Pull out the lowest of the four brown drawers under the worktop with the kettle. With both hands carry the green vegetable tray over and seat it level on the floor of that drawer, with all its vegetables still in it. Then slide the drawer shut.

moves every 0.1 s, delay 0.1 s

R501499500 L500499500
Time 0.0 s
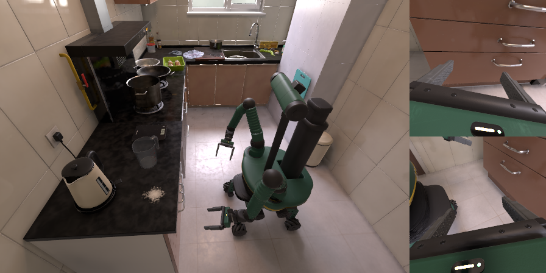C541 R542786507473554420404487524110e585677543 L506788380410541512517510598110e585684379

B499497500
B496490499
L501497501 B492480499
R500499502 B488469498
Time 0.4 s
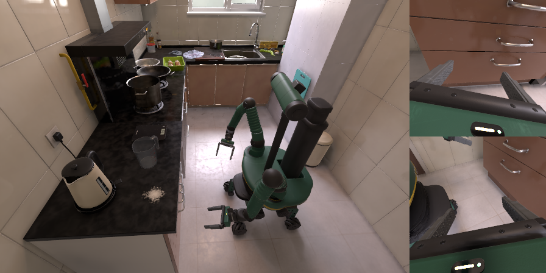C541 R543786510473554421404487524110e586677545 L507789383410541512518509598110e585684381

B485461498
B482454498
B480448497
B478443496
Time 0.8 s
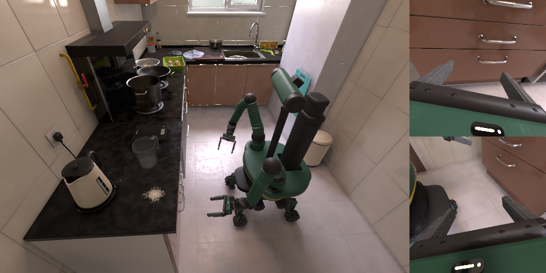C541 R548786530472554421404487525110e591677563 L512788404410541513518509598110e589684399

B477441496
B477440496
B477440497
B478443497
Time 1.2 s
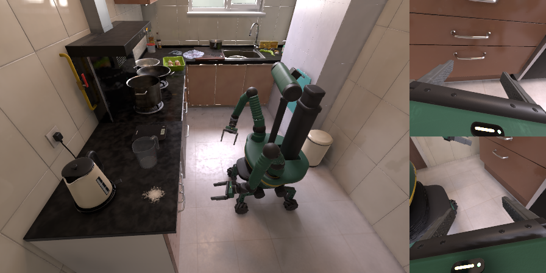C541 R557786559471554421404487526110e600677590 L519788433410541514519510598110e596684426

B479447497
B481453497
B484460497
B488468498
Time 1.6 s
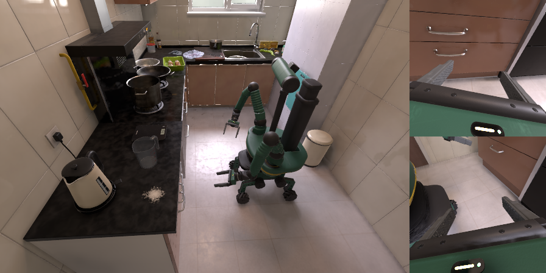C541 R564786581471554421405487527110e608677615 L525788455410541514520510597110e603684451

B492478499
B496488499
hold
hold
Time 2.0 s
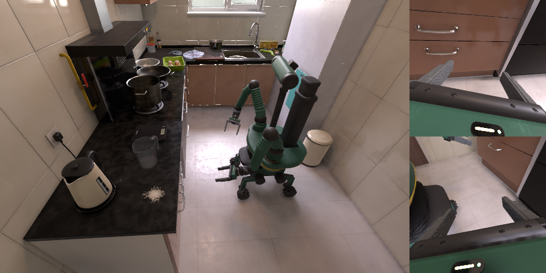C541 R567786592470554421405487527110e611677626 L527788466410541515520510597110e605684462

hold
hold
hold
hold
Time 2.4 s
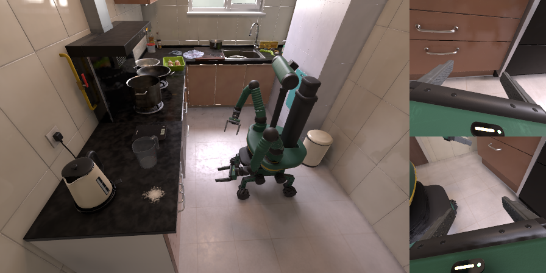C541 R567786591470554421405487527110e611677626 L527788466410541515521510597110e605684462

hold
hold
R501495500e500496500 L500495500e500496500
R501487500e500489500 L500487500e500489500
R500479500e500481499 L501479500e501481501
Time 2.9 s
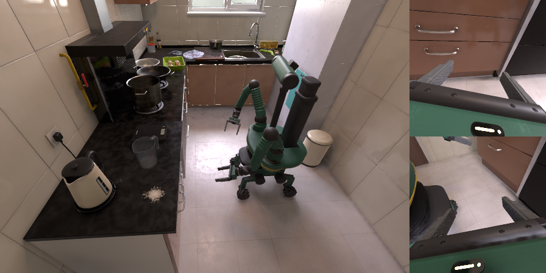C541 R567784591470554421405487527110e611677626 L527787466410541515521510597110e605684462

R500474500e502477497 L501474500e503476503
R500473500e502477496 L501473500e503476503
R501476500e501478498 L501475500e501478501
R501479500e499480501 L500479500e499480499
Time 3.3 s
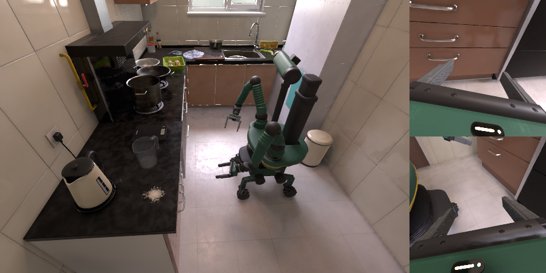C541 R567774591470554421405487527110e612667624 L527776466410541515521510597110e607674463

R500479500e499480501 L500479500e499480499
R500480500e499481502 L500480500e498481499
R501485500e496484506 L501485499e495485495
R501493500e497492505 L501493500
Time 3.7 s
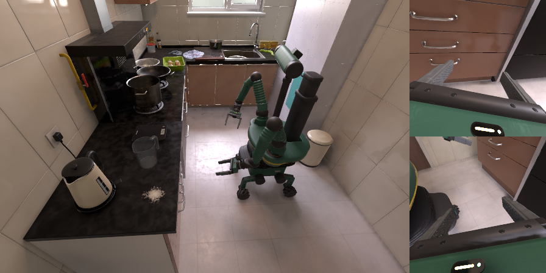C541 R567766591470554421405487527110e612659625 L527768466410541515521510597110e606665463

Re499498502
hold
hold
hold
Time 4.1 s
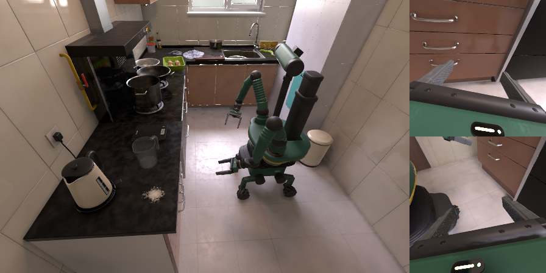C541 R567765591470554421405487527110e611657626 L527768466410541515521510597110e605663462

L496502497497501500460
L491507493493503500460
L485513489488505500460
L481517486485505500460
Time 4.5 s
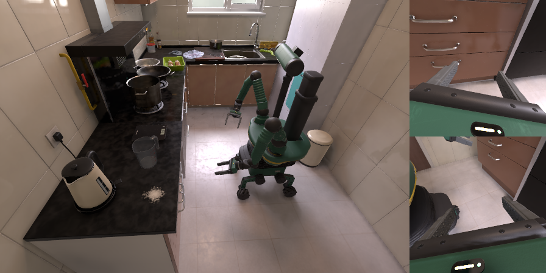C541 R567765591470554421405487527110e611657626 L524770464411542515524516596083e604665461

L478519484483506500464
L478520484483506499500
L478520483483506499500
L478520483482506500500
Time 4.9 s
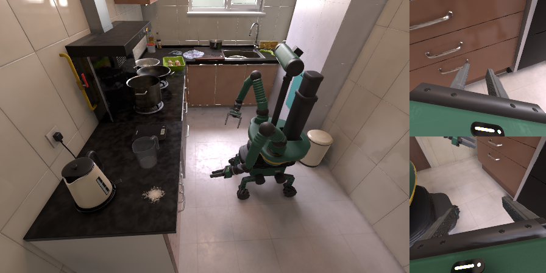C541 R567765591470554421405487527110e611657626 L515779457412546512532539586040e596672459

L478520483482506500500
L478519483482506500500
L477519483482506499500
L477520483482506499500
